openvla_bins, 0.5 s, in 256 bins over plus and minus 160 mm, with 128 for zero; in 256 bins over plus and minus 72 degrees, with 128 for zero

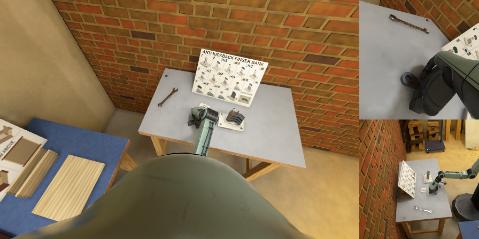R 104 15 1020, 1 56 83, -22 -81 54, 17, tips 23 31 129, 23 82 130, 8 53 89, -13 48 80. Base. Camera 1709, 0 -53 -85

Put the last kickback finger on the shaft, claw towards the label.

128 128 127 128 128 128 26 128 129 128 129 121 128 128 128 128 128 128 128 128 128 128
